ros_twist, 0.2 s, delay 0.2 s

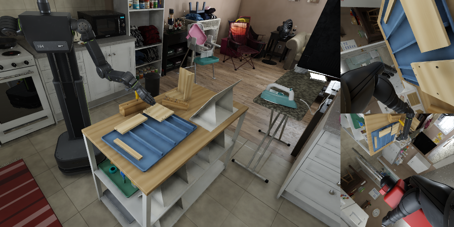R 488 -288 1398, 100 5 -4, -5 99 -10, 32, tips 13 -3 105, 21 44 100, 4 38 100, -12 40 99, -24 48 90. L 488 590 974, -18 83 -53, -96 -3 28, 81, tips 13 11 103, 18 -89 104, 3 -90 106, -10 -90 102, -23 -88 86. Base. Camera 1587 342 1646, -77 28 -57, 29 95 7

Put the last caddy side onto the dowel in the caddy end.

right_twist: {linear: {x: 0.000, y: -0.002, z: 0.000}, angular: {x: 0.00, y: 0.00, z: 0.00}}
right_gripper: {position: 0.017}
right_thumb: {thumb_x: 0.000, thumb_y: 0.000, thumb_z: 0.000}
right_index: {index_x: 0.000, index_y: 0.000, index_z: 0.000}
right_middle: {middle_x: 0.000, middle_y: 0.000, middle_z: 0.000}
right_ring: {ring_x: 0.000, ring_y: 0.000, ring_z: 0.000}
right_little: {little_x: 0.000, little_y: 0.000, little_z: 0.000}
left_twist: {linear: {x: 0.009, y: -0.034, z: -0.051}, angular: {x: -0.71, y: -0.66, z: 0.66}}
left_gripper: {position: 0.081}
left_thumb: {thumb_x: 0.000, thumb_y: 0.000, thumb_z: 0.000}
left_index: {index_x: 0.000, index_y: 0.000, index_z: 0.000}
left_middle: {middle_x: 0.000, middle_y: 0.000, middle_z: 0.000}
left_ring: {ring_x: 0.000, ring_y: 0.000, ring_z: 0.000}
left_little: {little_x: 0.000, little_y: 0.000, little_z: 0.000}
cmd_vel: {linear: {x: 0.000, y: 0.000}, angular: {z: 0.00}}
